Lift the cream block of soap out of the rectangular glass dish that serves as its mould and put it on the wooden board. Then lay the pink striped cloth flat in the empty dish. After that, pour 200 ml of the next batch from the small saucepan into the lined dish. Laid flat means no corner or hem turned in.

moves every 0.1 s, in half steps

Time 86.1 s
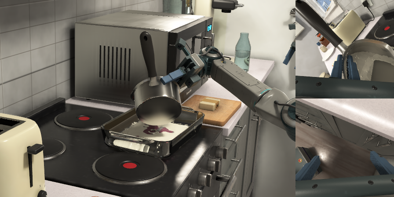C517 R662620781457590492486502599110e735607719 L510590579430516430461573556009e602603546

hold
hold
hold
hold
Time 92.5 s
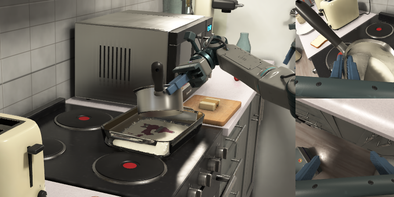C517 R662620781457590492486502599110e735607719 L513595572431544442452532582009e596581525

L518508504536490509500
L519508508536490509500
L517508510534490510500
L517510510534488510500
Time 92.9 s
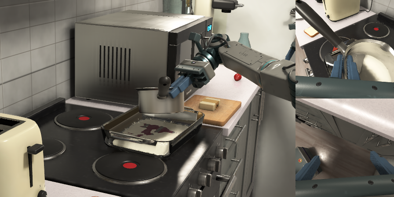C517 R662620781457590492486502599110e735607719 L516597573432552449445510583009e595574521

L517510510534488510500
L517510508534488510500
L515506509529492509500
L514502505522494507500
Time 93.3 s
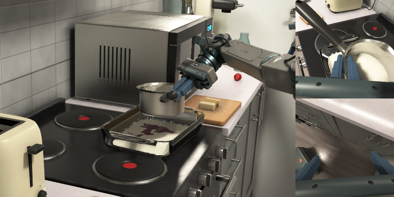C517 R662620781457590492486503599110e735607719 L517600575433557453440495580009e595569519

L509498504
hold
hold
hold
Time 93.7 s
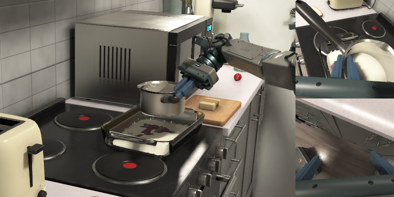C517 R662620781457590492486502599110e735607719 L518600575432559456439490579009e594566518

hold
hold
L506494498502500501500
hold
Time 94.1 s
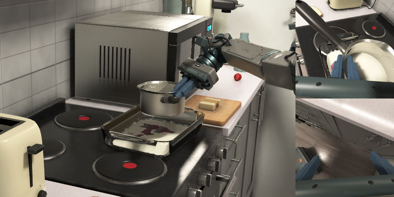C517 R662620781457590492486502599110e735607719 L518600575432559456439490579009e594566518

hold
hold
hold
hold
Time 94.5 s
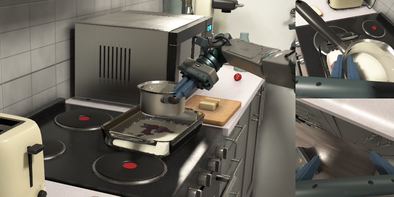C517 R662620781457590492486502599110e735607719 L518601575433559456439489579009e594565517

hold
hold
hold
hold
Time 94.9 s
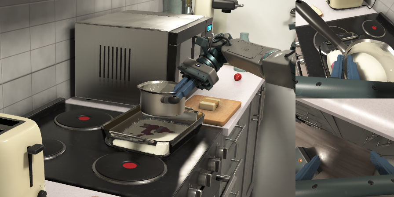C517 R662620781457590492486502599110e735607719 L518601575433559456439490579009e594565517

hold
hold
hold
hold
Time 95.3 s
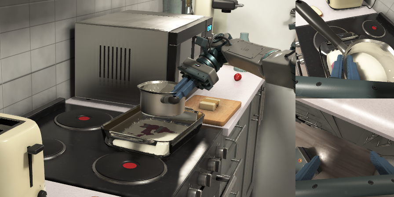C517 R662620781457590492486502599110e735607719 L518601575433559456439490579009e594565517

hold
hold
hold
hold
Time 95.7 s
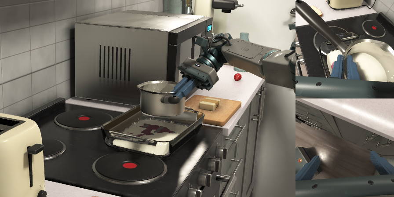C517 R662620781457590492486502599110e735607719 L518601575433559456439490579009e594565517

hold
hold
hold
hold
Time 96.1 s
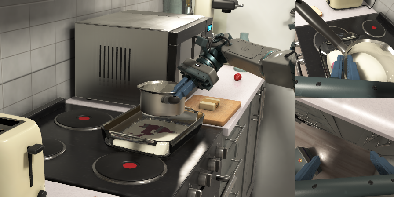C517 R662620781457590492486502599110e735607719 L518601575433559456439490579009e594565517

hold
hold
hold
hold
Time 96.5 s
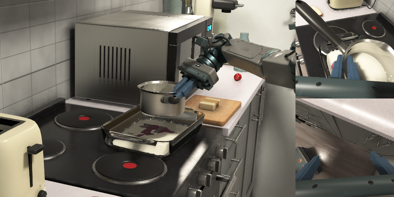C517 R662620781457590492486502599110e735607719 L518601575433559456439490579009e594565517

hold
hold
hold
hold
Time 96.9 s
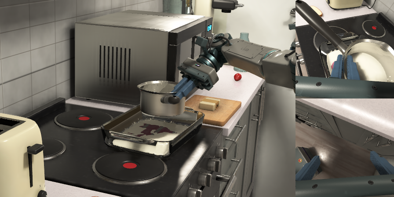C517 R662620781457590492486502599110e735607719 L518601575433559456439490579009e594565517

hold
hold
hold
hold
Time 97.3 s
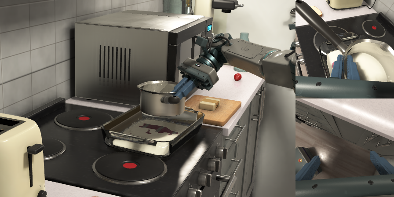C517 R662620781457590492486502599110e735607719 L518601575433559456439490579009e594565517

hold
hold
hold
hold
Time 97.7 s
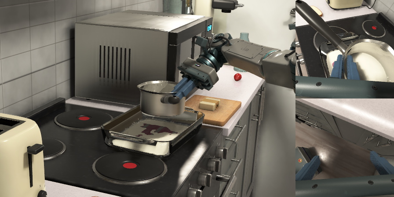C517 R662620781457590492486502599110e735607719 L518601575433559456439490579009e594565517

hold
hold
hold
hold
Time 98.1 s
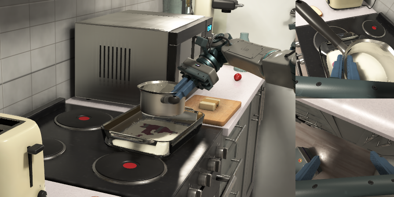C517 R662620781457590492486502599110e735607719 L518601575433559456439490579009e594565517

hold
hold
hold
hold
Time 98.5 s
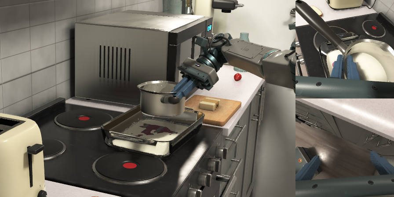C517 R662620781457590492486502599110e735607719 L518601575433559456439490579009e594565517

hold
hold
hold
hold
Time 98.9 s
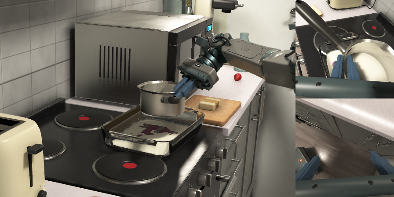C517 R662620781457590492486502599110e735607719 L518601575433559456439490579009e594565517

hold
hold
hold
hold
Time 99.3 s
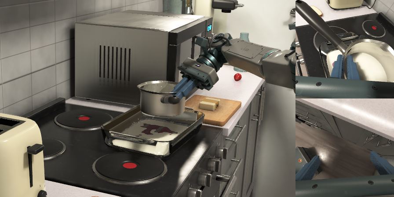C517 R662620781457590492486502599110e735607719 L518601575433559456439490579009e594565517

hold
hold
hold
hold
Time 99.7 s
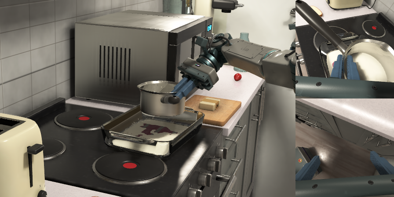C517 R662620781457590492486502599110e735607719 L518601575433559456439490579009e594565517

hold
hold
hold
L501490498494502502500
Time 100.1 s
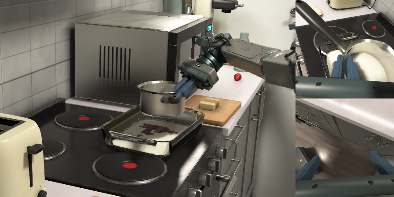C517 R662620781457590492486502599110e735607719 L518601575433559456439490579009e594565517

L498488494487504499500
L496484491478506495500
L493482489472508495500
L493480487467510492500
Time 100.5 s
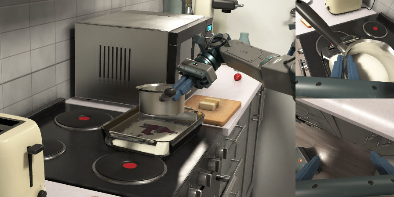C517 R662620781457590492486502599110e735607719 L517599574433556451442501582009e595570519

L491480490467512492500
L491480490465512493500
L491480490465512493500
L491480490465510493500
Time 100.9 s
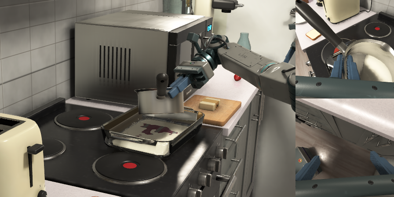C517 R662620781457590492486502599110e735607719 L514597572432549445448521583009e596577523

L492478494465510493500
L493480498465508495500
L495482503465508495500
L496484507467506494500
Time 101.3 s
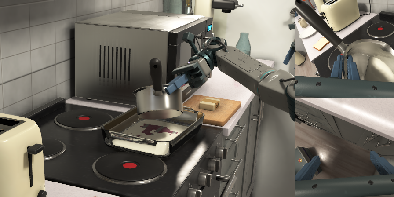C517 R662620781457590492486502599110e735607719 L513595572431540440454539579009e597584527

L497484511468506496500
L497484513468504496500
L498484515468504496500
L498484517468504496500
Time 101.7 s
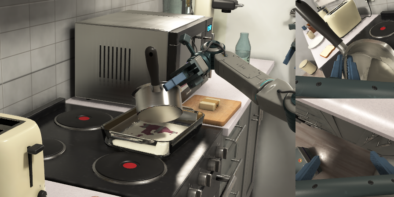C517 R662620781457590492486502599110e735607719 L511593574431531435457555572009e599592535

L496482518468504496500
L498484517470504497500
L498484517472502497500
L500488515477502498500
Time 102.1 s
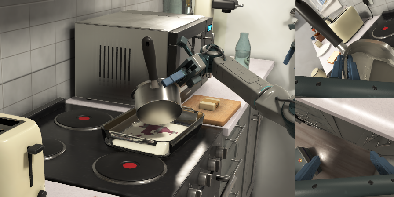C517 R662620781457590492486502599110e735607719 L510591577430522431460567562009e600599542

L501488512483502498500
L503490510487502499500
L504490507487500499500
L502490508488500501500
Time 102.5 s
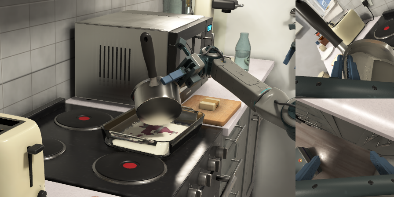C517 R662620781457590492486502599110e735607719 L510590579430517430461573557009e601602546

L503490510488500501500
L503490510487500499500
L503490512487500499500
L503490510487500499500
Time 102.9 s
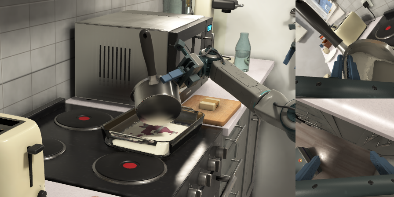C517 R662620781457590492486503599110e735607719 L510590580430512429462577551009e602604549

L502490508490500501500
L503492505
hold
hold
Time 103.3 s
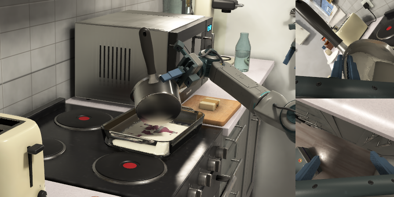C517 R662620781457590492486502599110e735607719 L509589581430510429462579549009e603606551

hold
hold
hold
hold
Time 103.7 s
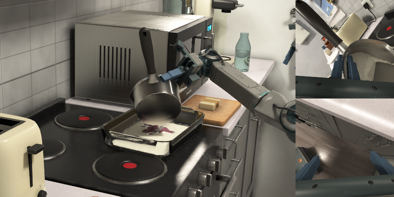C517 R662620781457590492486502599110e735607719 L509589581430510429462579549009e603606551

L504494499498500501500
hold
hold
hold
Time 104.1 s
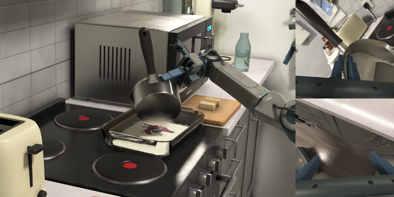C517 R662620781457590492486502599110e735607719 L509589581430510429462579548009e603606551

hold
hold
hold
hold
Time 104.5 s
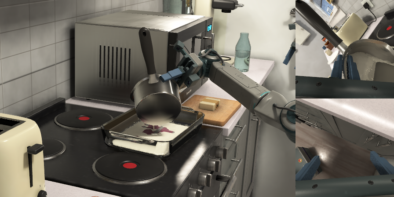C517 R662620781457590492486502599110e735607719 L509589581430510429462579548009e603606551

hold
hold
hold
hold
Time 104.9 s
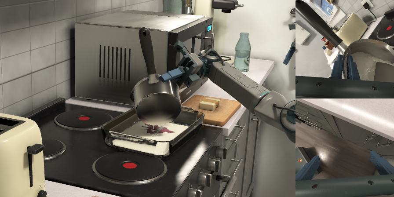C517 R662620781457590492486502599110e735607719 L509589581430510429462579548009e603606551

hold
hold
hold
hold
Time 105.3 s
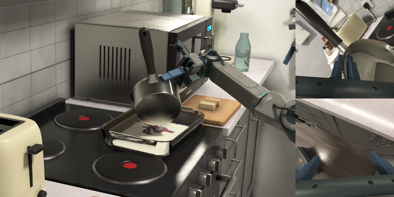C517 R662620781457590492486502599110e735607719 L509589581430510429462579548009e603606551

hold
hold
hold
hold
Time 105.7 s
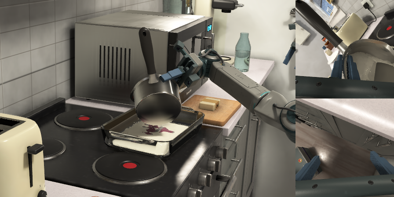C517 R662620781457590492486502599110e735607719 L509589581430510429462579548009e603606551

hold
hold
hold
hold
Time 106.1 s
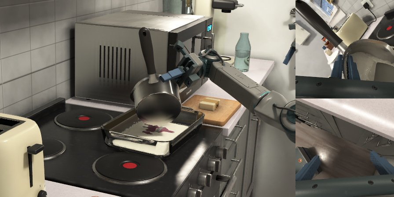C517 R662620781457590492486502599110e735607719 L509589581430510429462579548009e603606551

hold
hold
hold
hold
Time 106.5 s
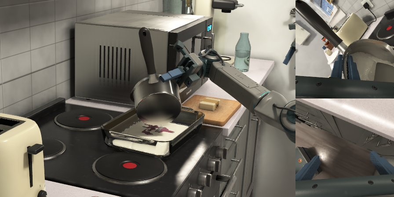C517 R662620781457590492486502599110e735607719 L509589581430510429462579548009e603606551

hold
hold
hold
hold
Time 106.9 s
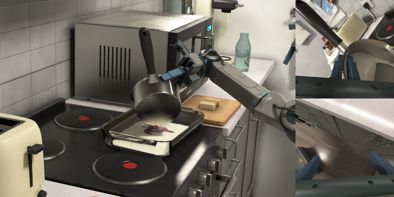C517 R662620781457590492486502599110e735607719 L509589581430510429462579548009e603606551

hold
hold
hold
hold
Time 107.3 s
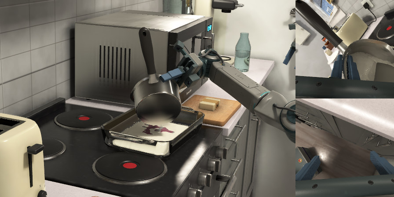C517 R662620781457590492486502599110e735607719 L509589581430510429462579548009e603606551

hold
hold
hold
hold
